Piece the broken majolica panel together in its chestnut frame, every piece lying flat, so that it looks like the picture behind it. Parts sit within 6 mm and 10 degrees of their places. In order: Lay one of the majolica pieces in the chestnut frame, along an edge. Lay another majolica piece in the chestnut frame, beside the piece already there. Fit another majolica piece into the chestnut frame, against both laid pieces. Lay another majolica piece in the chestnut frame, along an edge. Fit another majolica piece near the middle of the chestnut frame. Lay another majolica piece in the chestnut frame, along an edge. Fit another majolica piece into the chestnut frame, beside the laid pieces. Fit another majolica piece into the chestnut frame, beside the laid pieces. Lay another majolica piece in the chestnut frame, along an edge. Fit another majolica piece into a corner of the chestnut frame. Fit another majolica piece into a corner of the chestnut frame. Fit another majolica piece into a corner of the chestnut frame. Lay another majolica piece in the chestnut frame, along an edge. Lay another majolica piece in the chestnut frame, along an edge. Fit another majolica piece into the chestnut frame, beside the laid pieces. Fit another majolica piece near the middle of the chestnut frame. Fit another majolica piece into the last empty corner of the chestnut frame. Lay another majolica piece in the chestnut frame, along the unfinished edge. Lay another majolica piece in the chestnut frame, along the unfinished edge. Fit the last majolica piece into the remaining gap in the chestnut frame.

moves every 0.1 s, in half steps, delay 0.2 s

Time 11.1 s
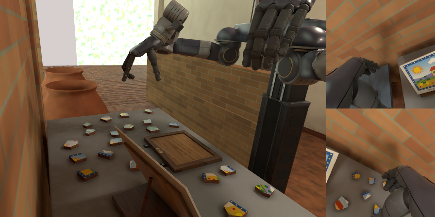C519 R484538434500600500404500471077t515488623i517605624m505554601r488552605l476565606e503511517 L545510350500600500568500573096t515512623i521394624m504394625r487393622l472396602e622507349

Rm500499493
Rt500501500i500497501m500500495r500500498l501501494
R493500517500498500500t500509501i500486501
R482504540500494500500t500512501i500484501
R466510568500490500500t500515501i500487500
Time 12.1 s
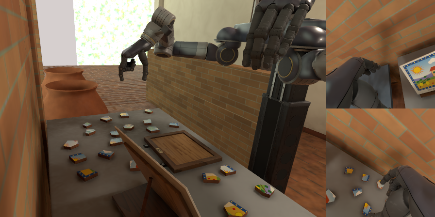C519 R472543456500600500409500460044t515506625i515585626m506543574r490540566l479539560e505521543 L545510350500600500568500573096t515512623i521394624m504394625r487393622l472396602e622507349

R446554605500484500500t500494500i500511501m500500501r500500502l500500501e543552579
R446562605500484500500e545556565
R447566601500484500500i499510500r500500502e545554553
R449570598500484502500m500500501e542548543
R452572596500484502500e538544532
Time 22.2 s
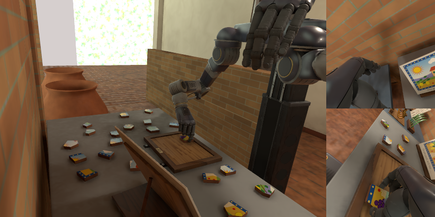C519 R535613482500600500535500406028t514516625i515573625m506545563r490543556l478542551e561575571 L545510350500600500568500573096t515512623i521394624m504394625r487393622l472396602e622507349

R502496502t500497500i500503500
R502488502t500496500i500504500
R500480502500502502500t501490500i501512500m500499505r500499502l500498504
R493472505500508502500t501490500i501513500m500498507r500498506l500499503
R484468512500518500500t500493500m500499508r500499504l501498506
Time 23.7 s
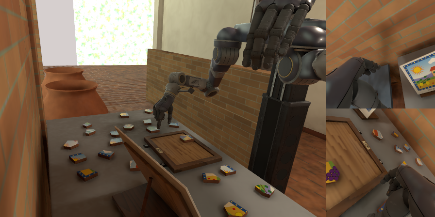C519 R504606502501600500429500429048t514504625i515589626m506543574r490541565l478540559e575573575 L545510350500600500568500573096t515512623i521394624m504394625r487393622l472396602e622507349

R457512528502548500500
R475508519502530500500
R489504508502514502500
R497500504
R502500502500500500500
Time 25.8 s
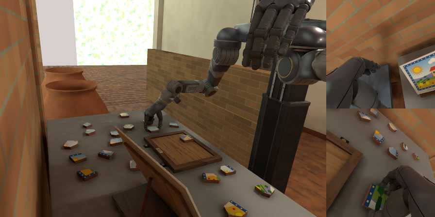C519 R494616509500600500408500462034t515511625i515577626m506543574r490540566l479539560e574574574 L545510350500600500568500573096t515512623i521394624m504394625r487393622l472396602e622507349

R502474500t501515498i501485497
R502454500500496500500m500500497r500500497
R509454493500470500500t501516498i502485497m500500497r500500497l501500497
R518464486500440500500m500500497
R521478481500424500500m500500497r500500497
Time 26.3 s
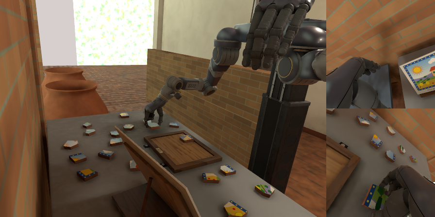C519 R494610509500600500409500458032t515512624i515575625m506544571r490540563l479539557e572573575 L545510350500600500568500573096t515512623i521394624m504394625r487393622l472396602e622507349

R521488481500420500500m500500497r500501497l500500498
R523492481498418500500
R523492479498418500500m500500497r500501497l500501498
R523492479498418500500
R523494479498418500500
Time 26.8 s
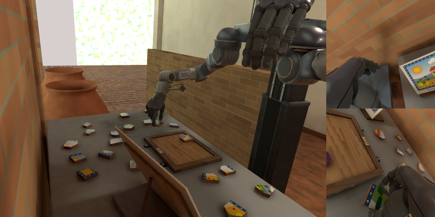C519 R500605503500600501468501405032t515513624i516575625m506544566r490541558l479539553e557554586 L545510350500600500568500573096t515512623i521394624m504394625r487393622l472396602e622507349

R523496479500418500500m500501498r500501499l500501499
R523496479500418500500
R523498479500418500500e425488461
R523502479500418500500r499501499l500501499e423484456
R523502479500418500500e425484449
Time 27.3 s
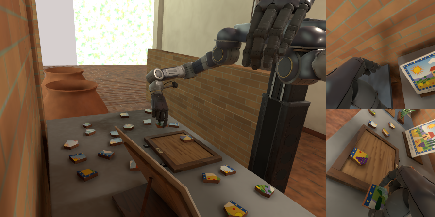C519 R506604497500600500544500410033t515513624i516575625m506545563r490541557l479541552e539551579 L545510350500600500568500573096t515512623i521394624m504394625r487393622l472396602e622507349

R523502479500418500500e429486443
R523504479500418500500e432486438
R523508479500420500500e437486432
R523508479500420500500e444486429
R523506481500418500500e448486424
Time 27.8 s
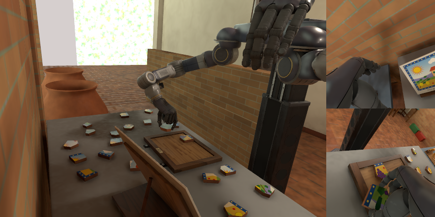C519 R512605492500600500592500461033t515513624i516575625m506545563r490542556l478541551e523547567 L545510350500600500568500573096t515512623i521394624m504394625r487393622l472396602e622507349

R523506481500422500500e456486427
R521506481500428500500e464488430
R516504486500444500500e474488444
R511502494500464500500e481482463
R506502499500484502500e489484480
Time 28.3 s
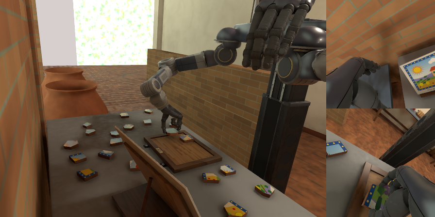C519 R518608486500600500594500535033t515513624i516575625m506545563r490542556l478541551e509543545 L545510350500600500568500573096t515512623i521394624m504394625r487393622l472396602e622507349

hold
R502498502500500500500
hold
R500500502
R500508502
R501518504500498500500
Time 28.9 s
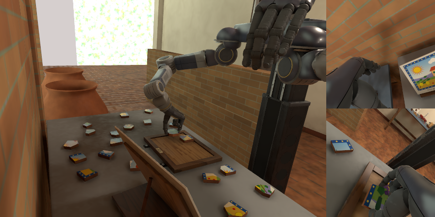C519 R518608485500600500591500542033t515513624i516575625m506545563r490542556l478541551e508541543 L545510350500600500568500573096t515512623i521394624m504394625r487393622l472396602e622507349

R501520504
R503518505
R505512507
R507506509
R507504509
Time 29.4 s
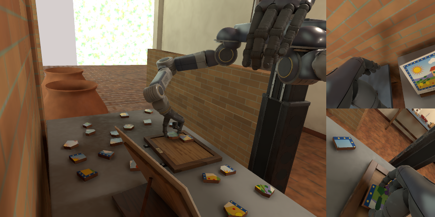C519 R519612486500600500590500543033t515513624i516575625m506545563r490542556l478541551e509543542 L545510350500600500568500573096t515512623i521394624m504394625r487393622l472396602e622507349

R505502507
hold
hold
Rt501512499i500489498r500501500
R502498502502498502500t500504500i500496500
Rt500499500i500501500r500499500
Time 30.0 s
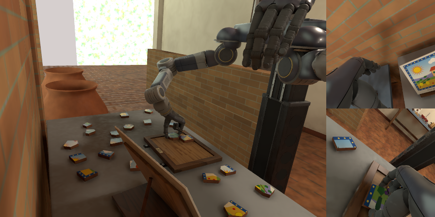C519 R519613487500600500590500543033t515513624i516575625m506545563r490542556l478541551e509544543 L545510350500600500568500573096t515512623i521394624m504394625r487393622l472396602e622507349

R502496502498500500500t500498500i501502500r500499500
R502488502t500497500i501503500
R501480504498502500500t500497500i500503500
R496472514500510500500i500503500m500500501
R490468527504524501500t500501500i499503500m500499505r500498503l501498502
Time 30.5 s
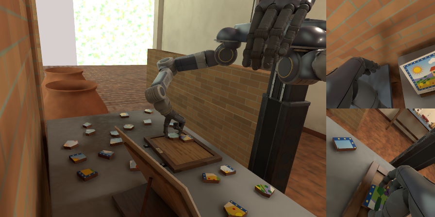C519 R520612487500600500590500544037t515510624i516578625m506545563r490542556l478541551e509543544 L545510350500600500568500573096t515512623i521394624m504394625r487393622l472396602e622507349

R482474552506548501500m500498507r500499506l501498505e523484566
R473482575506570501500i499502500m500499507l500499504e543486593
R467484586508580501500m500500506r500500504l500499503e558492599
R467486588508582499500l500500502e567498593
R465488588508582497500m500500503r500500502e571496583
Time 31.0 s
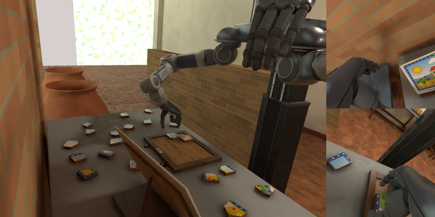C519 R514605500500600504600500502038t515510624i515582625m506543570r490540562l478540555e518540564 L545510350500600500568500573096t515512623i521394624m504394625r487393622l472396602e622507349

R465490588508582497500r500500502l501500502e570494571
R465492588507580495500m500500501r500500502e570496561
R465496588507580495500r500500502l500500502e569498551
R465502588507582495500r500500502l500500502e567500542
R465504590505582493500e564504534
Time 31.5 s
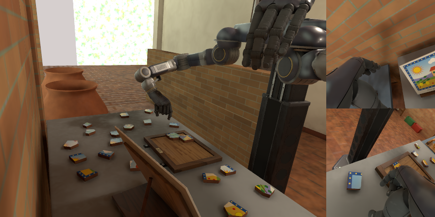C519 R506602522508599509577499437038t515510624i515583625m506543574r490540564l479539558e534539581 L545510350500600500568500573096t515512623i521394624m504394625r487393622l472396602e622507349

R465506590503582492500e559506527
R465508590501580492500e555504522
R467510590501580492500e550506517
R467510590501582492500e549510513
R467512590499582494500e547514509
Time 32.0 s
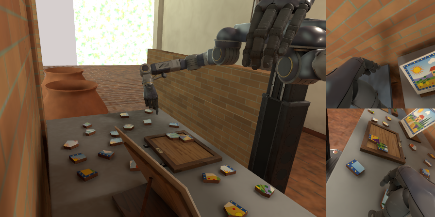C519 R495604549521598500502499400038t515510624i515583625m506543574r490540566l479539560e554540590 L545510350500600500568500573096t515512623i521394624m504394625r487393622l472396602e622507349

R469514588497580493500e540512506
R472514583497574493500e532508505
R475512575497566495500
R479510558496554497500
R486508542498540498500
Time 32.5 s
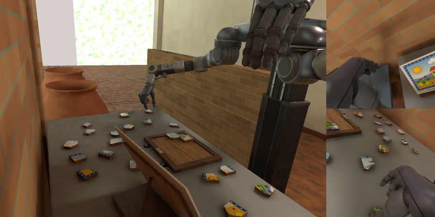C519 R487607570522596482438500422038t515510624i515583625m506543574r490540566l479539560e563542592 L545510350500600500568500573096t515512623i521394624m504394625r487393622l472396602e622507349

R495504523500520500500
hold
hold
hold
hold
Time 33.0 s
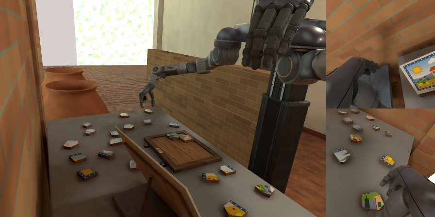C519 R483609580517595474417500444038t515510624i515583625m506543574r490540566l479539560e567545592 L545510350500600500568500573096t515512623i521394624m504394625r487393622l472396602e622507349

hold
hold
R502498498
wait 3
R502508498500502500500t500505500i500495500
R502518498
R502522498i500495500
R500518500t500504500i500495500
